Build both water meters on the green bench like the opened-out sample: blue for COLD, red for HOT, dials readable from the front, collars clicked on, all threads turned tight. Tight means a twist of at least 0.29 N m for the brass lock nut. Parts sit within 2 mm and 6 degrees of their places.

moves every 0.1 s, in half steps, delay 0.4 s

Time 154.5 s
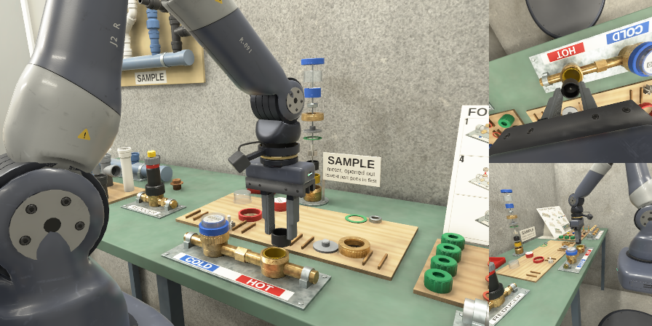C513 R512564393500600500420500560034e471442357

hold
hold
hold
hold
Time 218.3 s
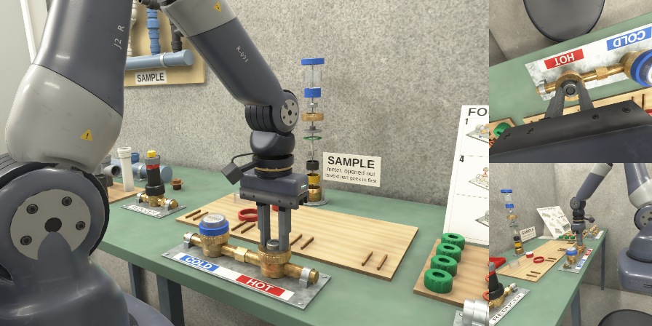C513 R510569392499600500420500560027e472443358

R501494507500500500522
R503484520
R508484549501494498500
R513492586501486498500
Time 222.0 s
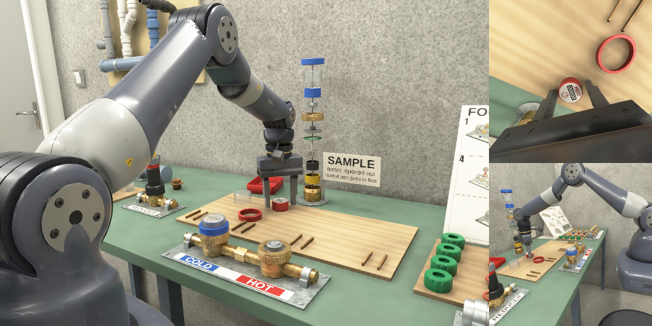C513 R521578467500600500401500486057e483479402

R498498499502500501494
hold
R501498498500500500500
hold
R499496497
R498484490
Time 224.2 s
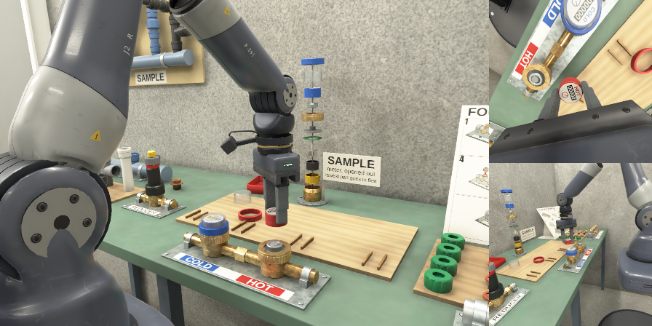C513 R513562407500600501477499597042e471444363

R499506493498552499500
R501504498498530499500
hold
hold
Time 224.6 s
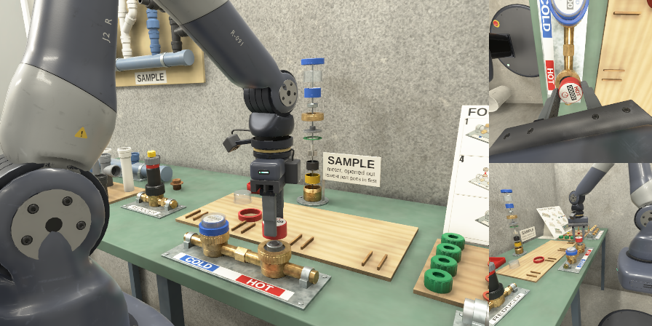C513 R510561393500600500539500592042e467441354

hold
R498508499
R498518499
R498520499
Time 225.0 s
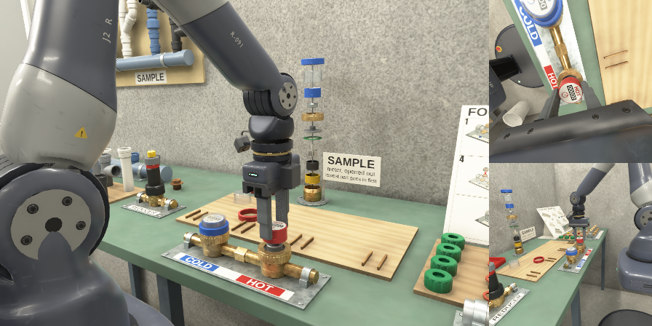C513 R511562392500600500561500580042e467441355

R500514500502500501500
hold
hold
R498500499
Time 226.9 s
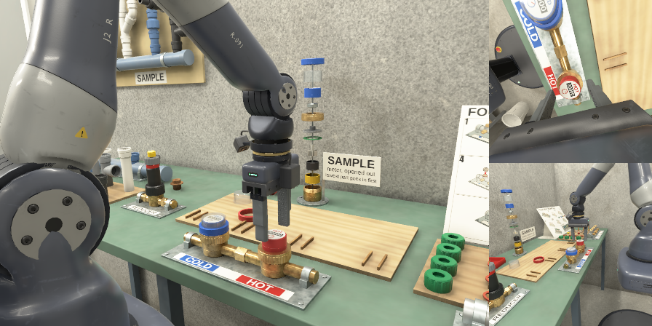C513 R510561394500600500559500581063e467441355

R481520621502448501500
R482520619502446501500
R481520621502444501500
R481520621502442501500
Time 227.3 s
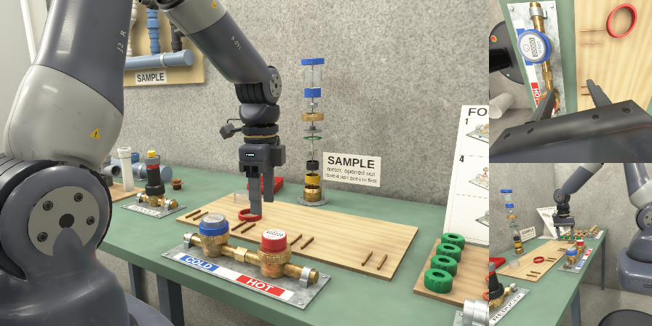C513 R506559417500600500535500594063e468445366

R482518619502442501500
R483518622502442501500
R483518613502446501500
R484516603502450501500
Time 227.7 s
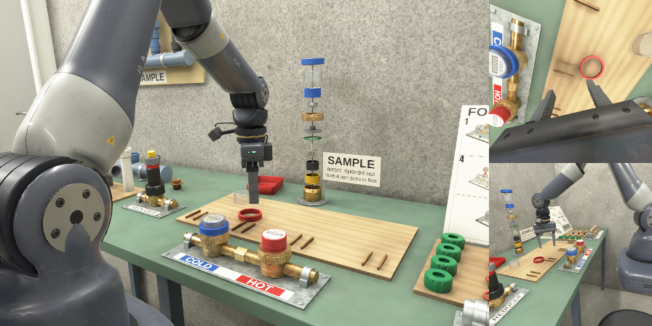C513 R502563444500600500496500600063e471455384

R486512586502452501500
R493508555501456498500
R496504534503458499500
R498500517502464501500
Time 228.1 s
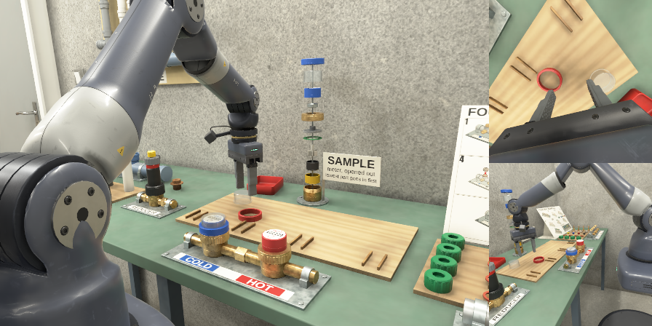C513 R499567470500600499454500589063e471469401

R499500506502476501500
hold
R501498498500498500500
hold
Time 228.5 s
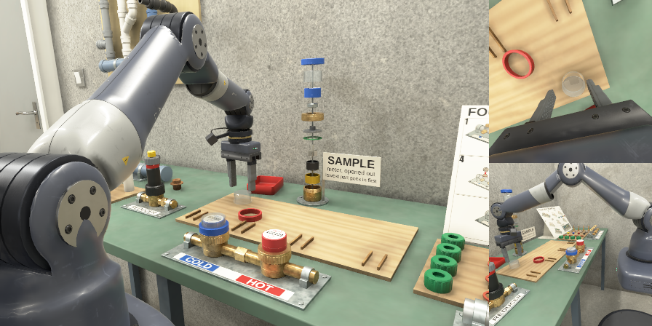C513 R496570484500600500427500568063e470481409

hold
R500506496
R500516496
R502524496
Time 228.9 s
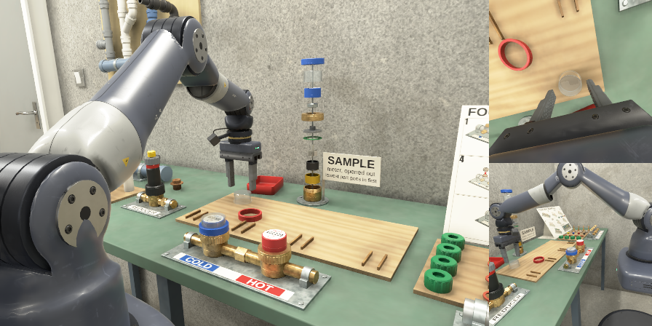C513 R496570485500600500420500560063e470482410

R501524498
R501518498
R501512498
hold
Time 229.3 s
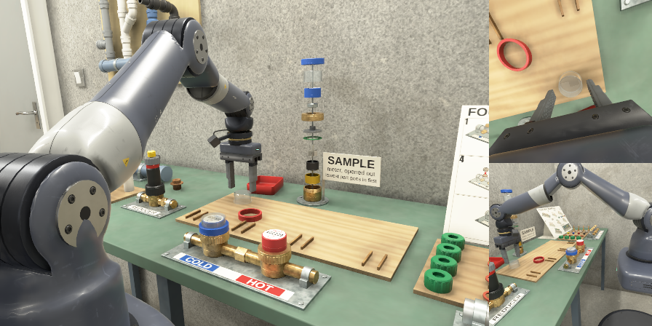C513 R496572485500600500420500560063e471483410

hold
R499498497500500500482
hold
hold
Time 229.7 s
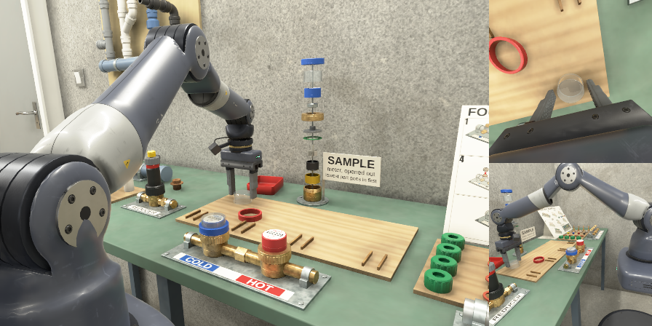C513 R496576485500600500420500560063e471485411

hold
hold
R501498498500500500495
hold
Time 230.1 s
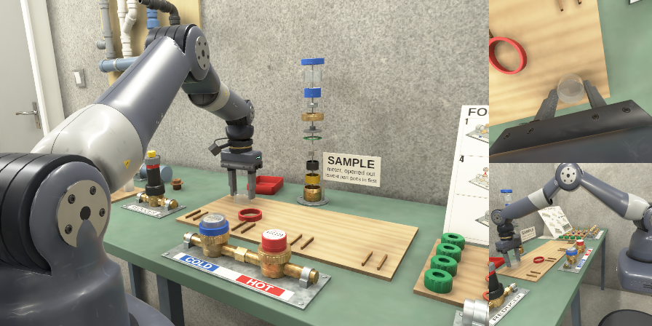C513 R496577485500600500420500560049e471485412

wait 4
R500496496
hold
hold
hold
R501482485
R504466466
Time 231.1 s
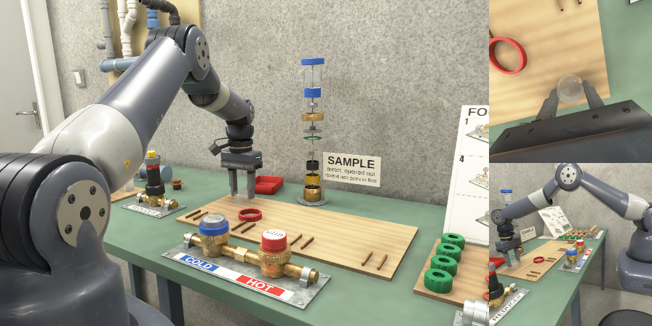C513 R496576485500600499420500560048e471485411

R511458429
R518464394
R520466373
R520470364500500500500
R520474364
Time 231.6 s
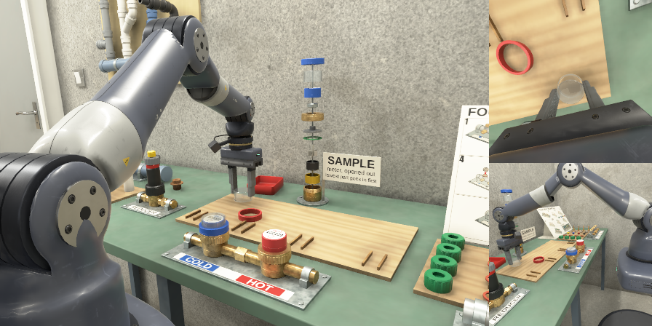C513 R497573482500600500420500560048e471480409

R521474366
R520474364
R519474365
R519476365
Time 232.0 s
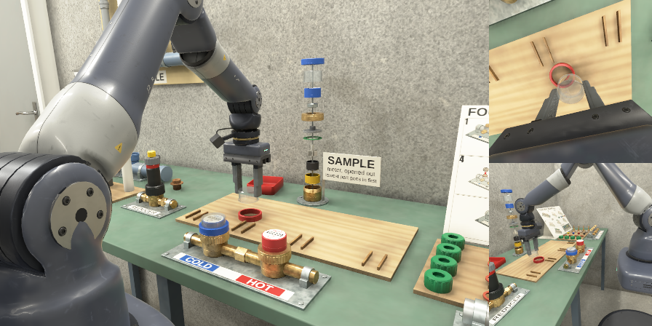C513 R501566456500600501420500560048e471461392

R521476366
R520478373
R519482383
R515488408
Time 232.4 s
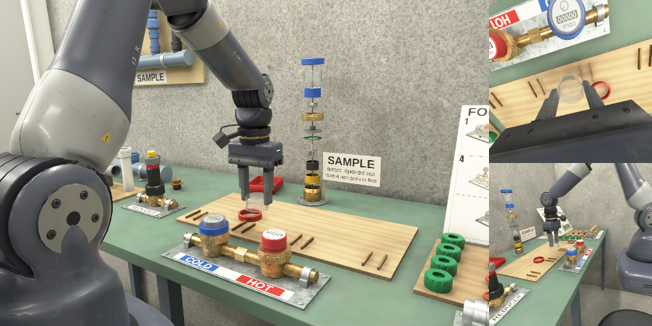C513 R505561428500600501420500560048e470448373

R510496439
R506502467
R503506486
hold
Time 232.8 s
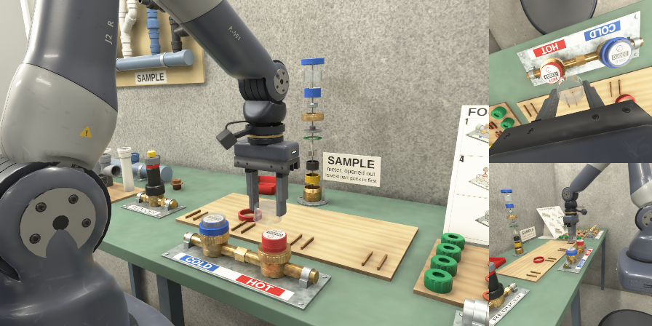C513 R509556400500600501420500560048e465441355

hold
hold
hold
hold
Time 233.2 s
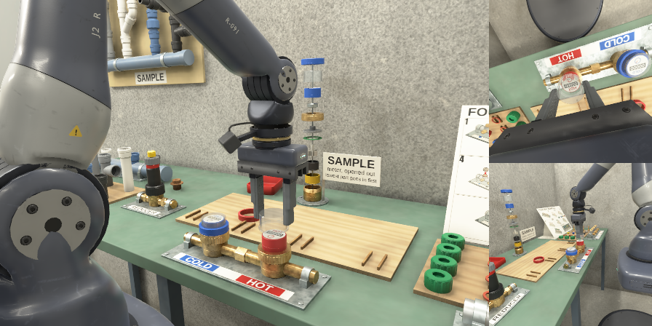C513 R510557391500600500420500560048e464439351

R502500501
hold
R500500500
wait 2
R500508500
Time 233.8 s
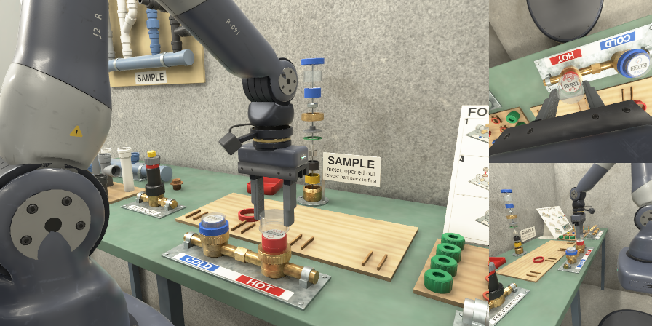C513 R510557392500600500420500560048e464440352

R500516500
R500516500
R498512499
R498518499
R501526498
R501524498
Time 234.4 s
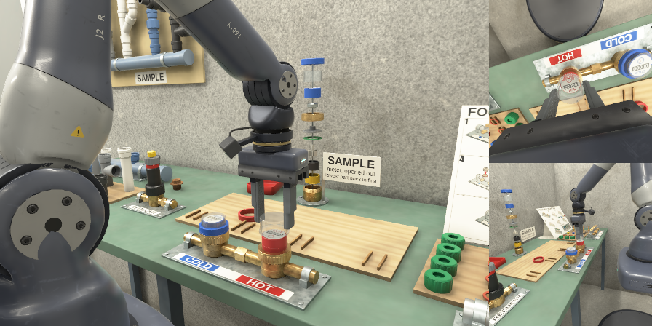C513 R510559392500600500420500560048e465440353

R500516500
R500508500
hold
hold
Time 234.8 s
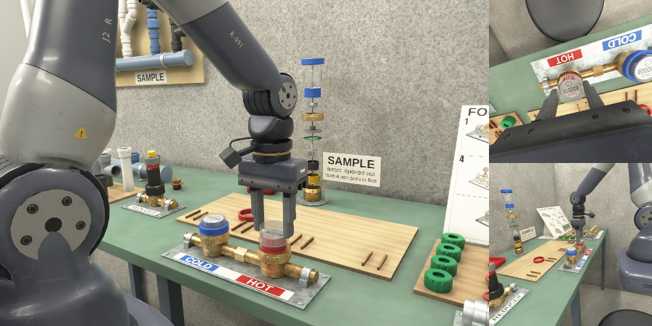C513 R510563392500600500420500560048e468441355

R499500497500500500510
R498500499500500500509
hold
R500498500
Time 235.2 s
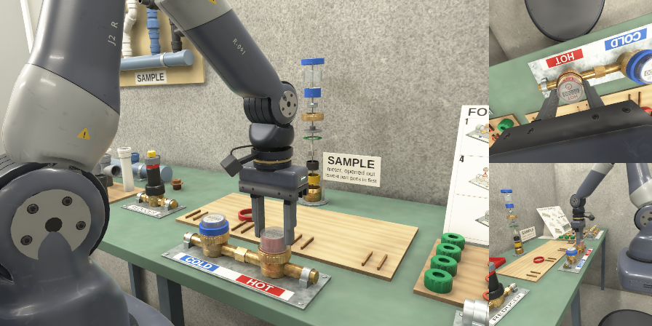C513 R510565392500600500420500560048e469442356

R501496498500500500516
R500482500
R500468509
R494466542
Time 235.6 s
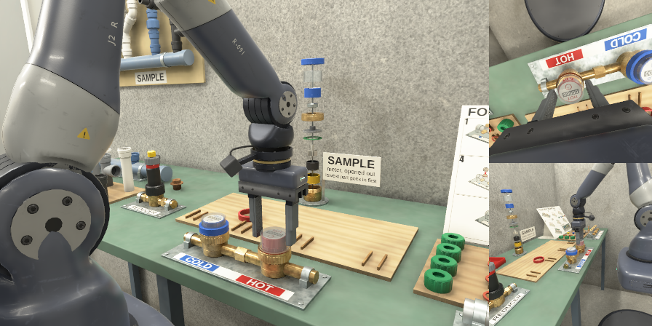C513 R510565392500600500420500560057e469442356

R487474579
R484498603
R484520611
R483532613
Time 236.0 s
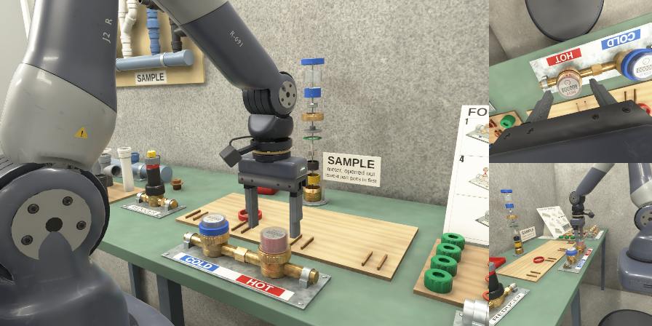C513 R510561394500600500420500560073e467441355

R483534613
R482536615
R482536615
R485532601
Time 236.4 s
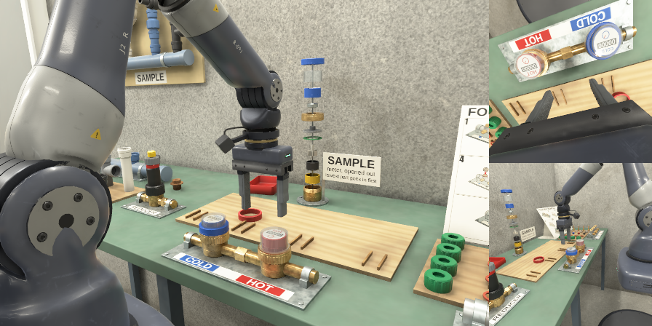C513 R507562416500600499420501560073e469444365

R488528586
R489520564
R494512537
R497504519
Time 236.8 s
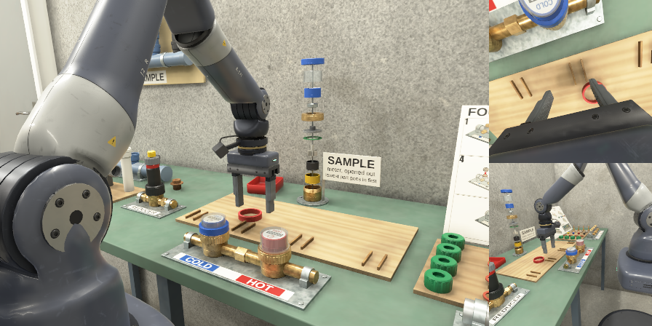C513 R503569441500600499420501560073e472454383

R499502511
hold
hold
hold
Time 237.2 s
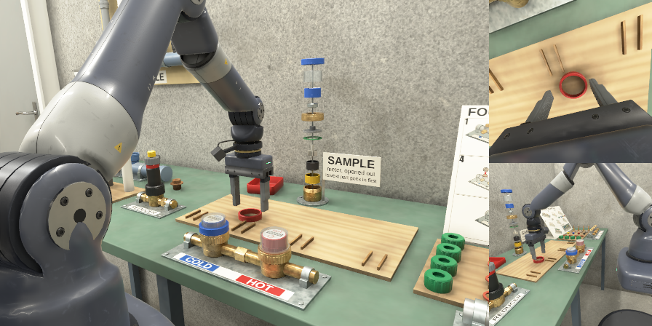C513 R501573454500600499420500560073e472462393

hold
hold
R500498496
hold
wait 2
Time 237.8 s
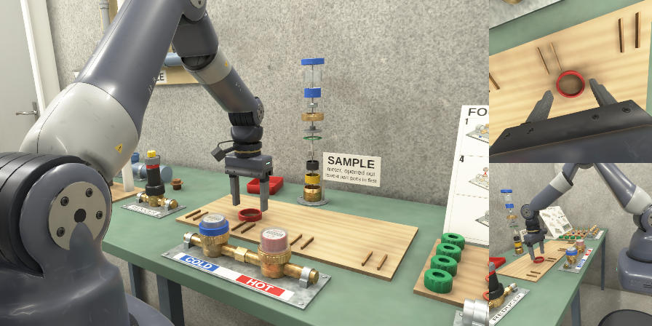C513 R501574455500600500420500560073e472463394

R499512497
R499524497
R499526497
R499520497
R499510497
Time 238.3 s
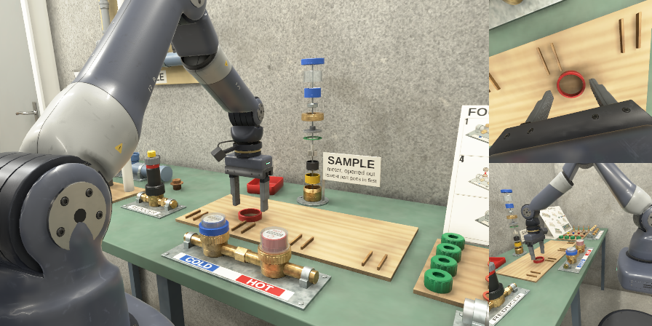C513 R501574455500600500420500560073e472463394

hold
hold
R500498500500500500477
hold
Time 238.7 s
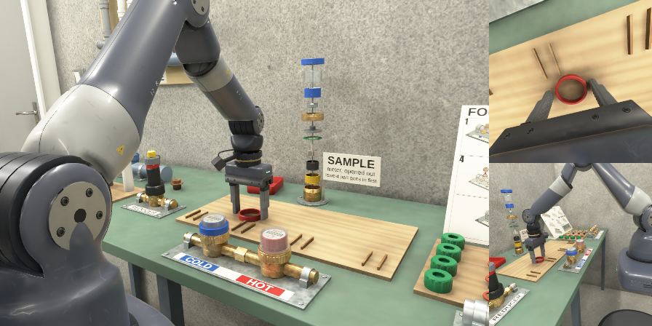C513 R501579454500600500420500560073e473465396

R499500497
hold
hold
hold
hold
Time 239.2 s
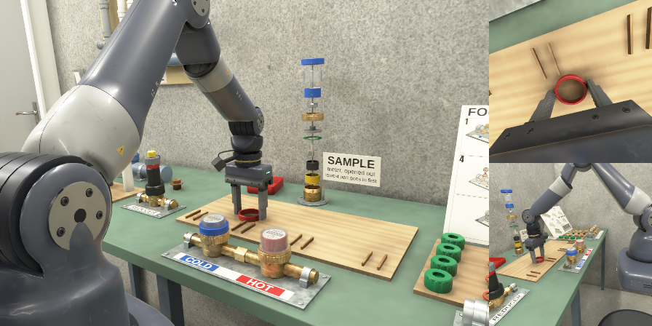C513 R501579455500600500420500560060e473466396

hold
R501480498
R501458494
R505430473
R508418446
R512430414
R517454391
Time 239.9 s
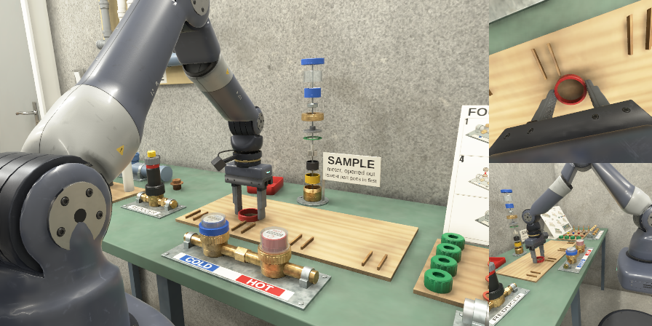C513 R501578454500600500420500560058e473465396

R519472379
R520482373
R519488370
R518490376
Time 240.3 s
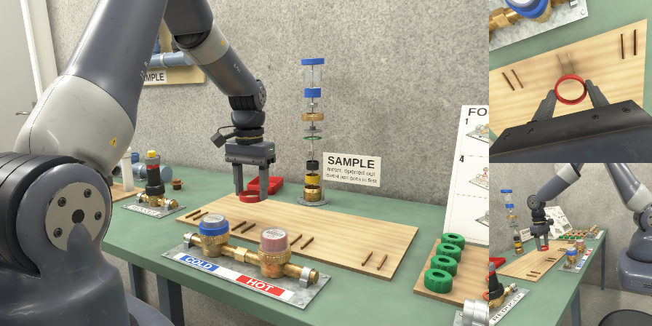C513 R502563443500600500420500560058e470454383

R518490381
R516494393
R512500422
R509504453
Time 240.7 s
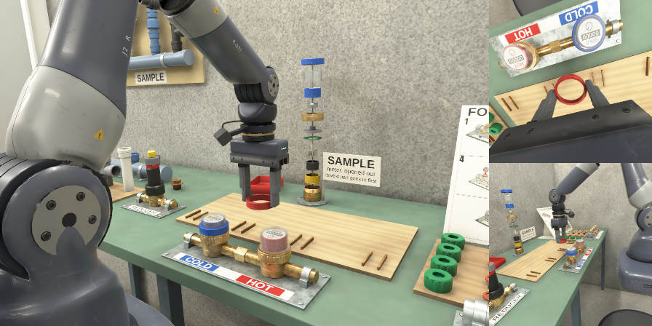C513 R507558417500600500420500560058e468444366

R506506476
R503506490500500500500
hold
hold
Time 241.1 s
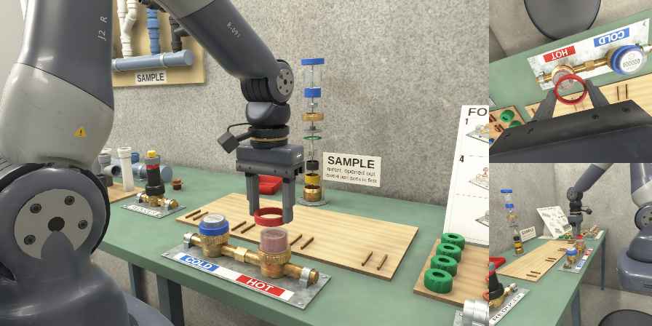C513 R510557395500600500420500560058e465440353

hold
hold
R500500500
R499502502
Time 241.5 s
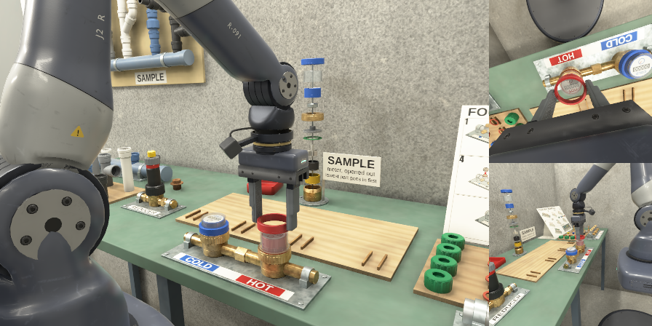C513 R510558391500600500420500560058e465440352

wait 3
R498506499
R499514497
R501516498
R500514500
R500516500
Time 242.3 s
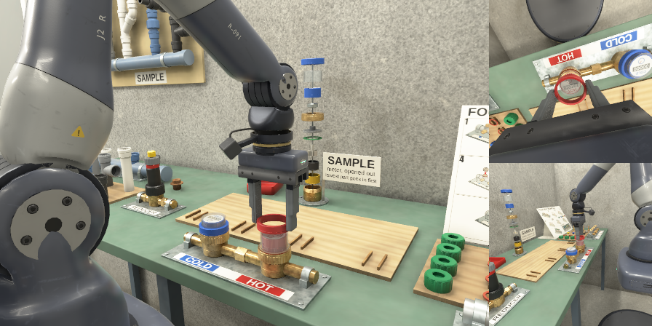C513 R510559392500600500420500560058e465440353

R500522500
R501524498
R499520497
R499514497
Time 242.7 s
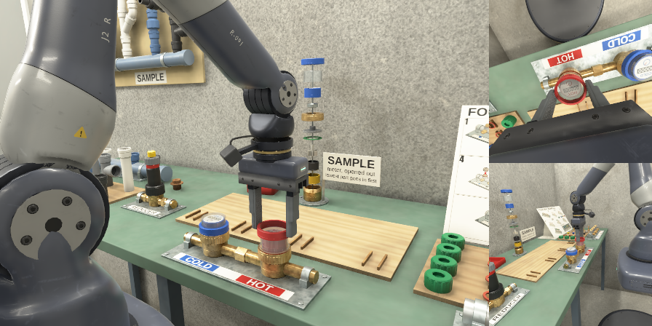C513 R510562392500600500420500560058e467441354

R500510500
R500510500
R500512500
R500516500
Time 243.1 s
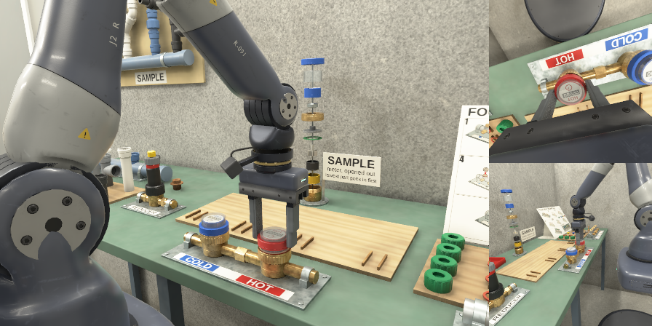C513 R510567392500600500420500560058e470442357

R500518500
R500512500
R500506500
R500500500
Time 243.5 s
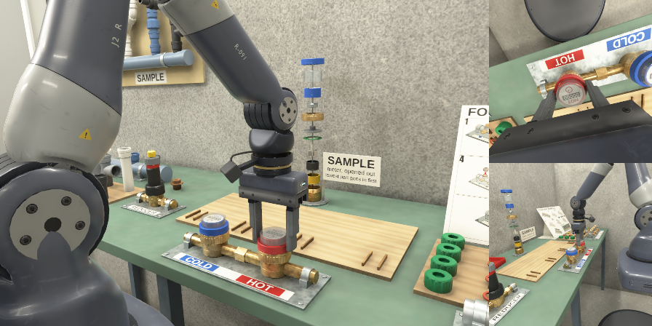C513 R510568392500600500420500560058e471443358

R500496500
R500494500
hold
hold
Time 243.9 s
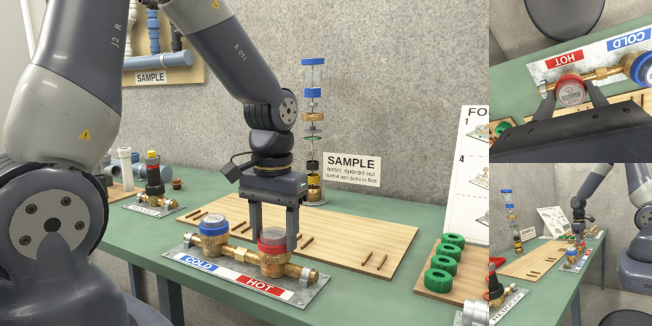C513 R510568392500600500420500560058e471443358

R500500500
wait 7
R500500500500500500510
R500500500500500500509
hold
hold
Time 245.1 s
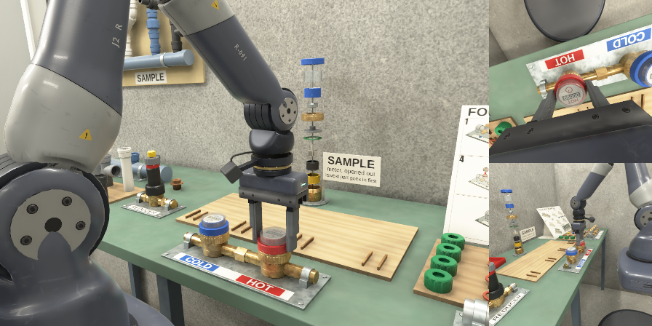C513 R510568392500600500420500560058e471443358

R499496497
R499482497
R500464500
R500442500
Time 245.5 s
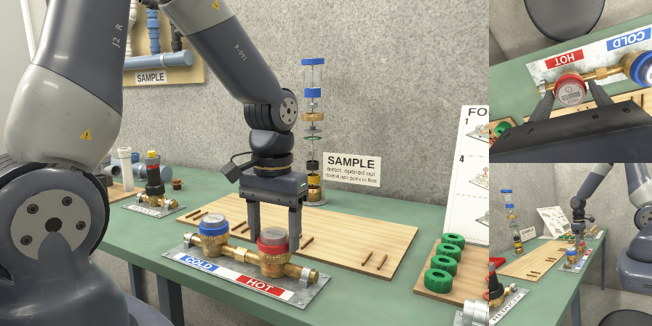C513 R510568392500600500420500560067e471443358

R499426497
R494418490
R488420484
R484428478
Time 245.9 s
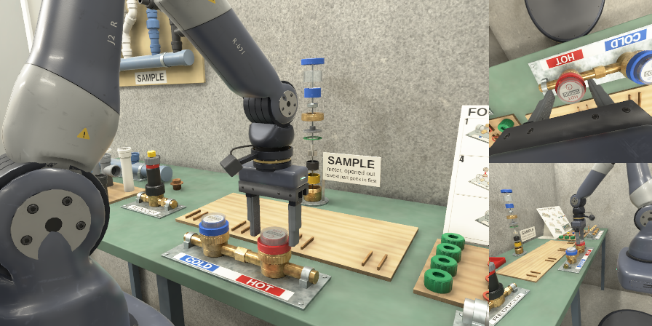C513 R510564392500600500420500560067e468441355

R484442475
R488462480
R491478486
R497490494
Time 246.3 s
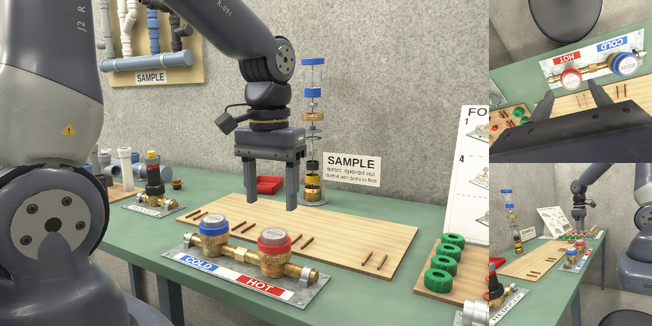C513 R509547390500600500420500560067e458437346

hold
R500500500
hold
hold
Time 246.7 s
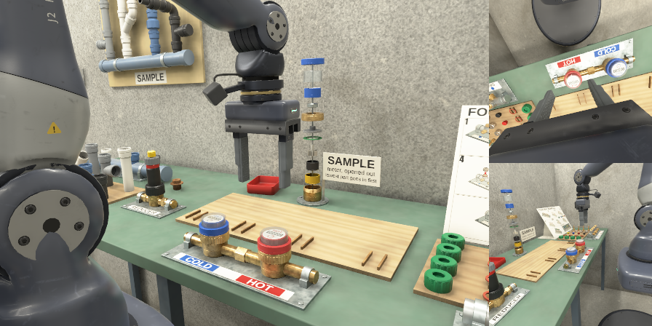C513 R506538386500600500420500560067e450436339

hold
hold
hold
hold
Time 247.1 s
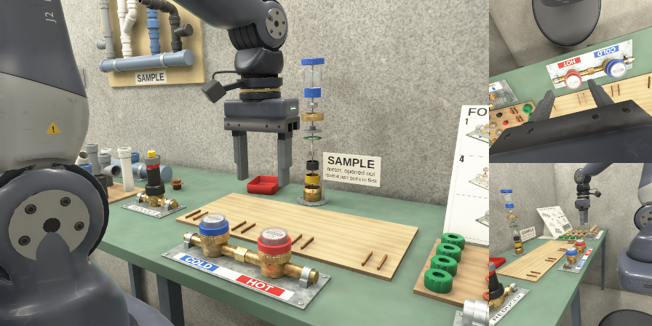C513 R506537386500600500420500560067e450436339

hold
hold
hold
hold
